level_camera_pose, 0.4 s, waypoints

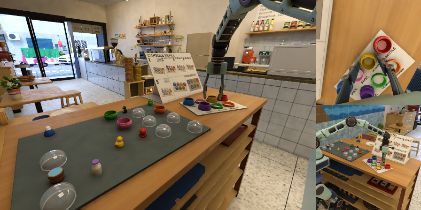R 310 230 779, 1 100 0, 96 0 -28, 65. Base. Camera 272, 0 35 94, 100 -1 0
R578557445501600500596500472065 B500500500

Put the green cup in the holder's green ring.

R571548442500600500597500476068
